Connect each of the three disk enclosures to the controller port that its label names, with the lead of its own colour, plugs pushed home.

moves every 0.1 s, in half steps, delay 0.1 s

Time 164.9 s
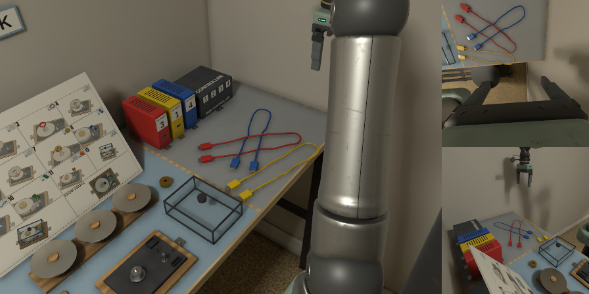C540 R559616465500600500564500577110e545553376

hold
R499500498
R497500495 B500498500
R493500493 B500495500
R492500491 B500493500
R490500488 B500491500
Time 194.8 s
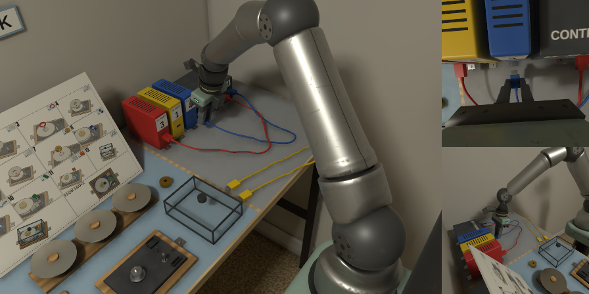C540 R478673485480597516562500578020e524567408

hold
hold
hold
R493498507
R484498513
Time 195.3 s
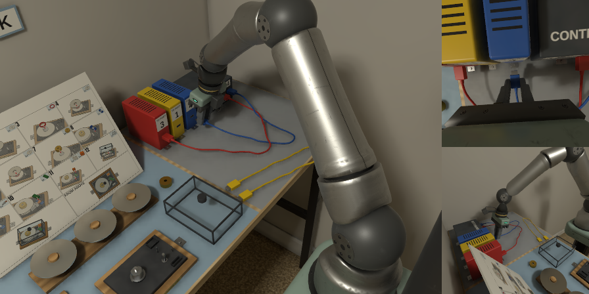C540 R478673486479597516563500578020e524568408

R484500513
R488500510
R489500509
R488500510
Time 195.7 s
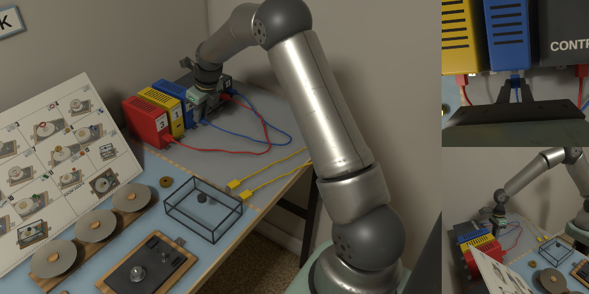C540 R475673488480597516563500578020e522570409

R488500510
R484500513
R482500516
R480500517
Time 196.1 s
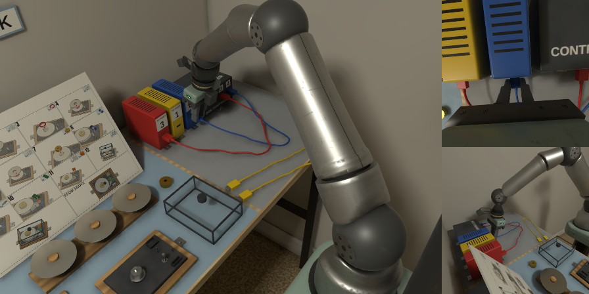C540 R473673489481597515563501578020e520572411

R480500517
hold
hold
R493500507
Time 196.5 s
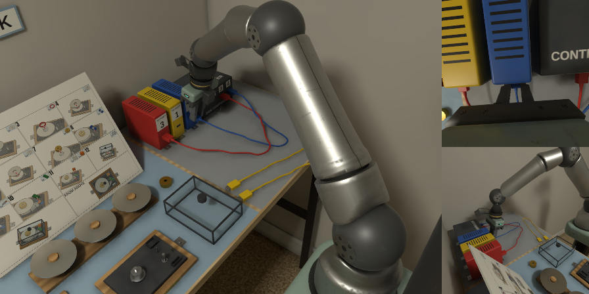C540 R472673490481597514563501578020e519573411

R498502504505500504510
R499500503
hold
hold
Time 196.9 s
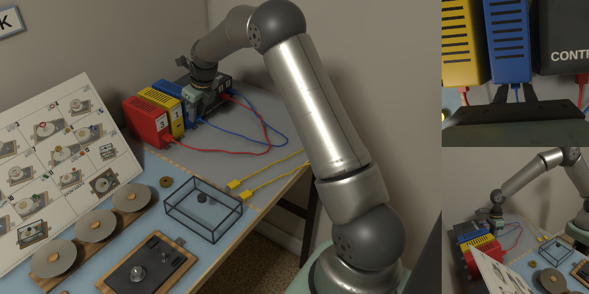C540 R472673490480597516563500578030e520572411

hold
hold
R509482487500492500500
R517464470499482498500
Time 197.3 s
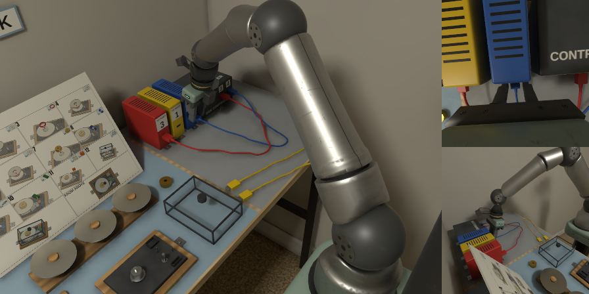C540 R472673490479597516562500578030e520572411

R529466438499464498500
R540480410499446498500
R545488392499438498500
R543494389498434497500
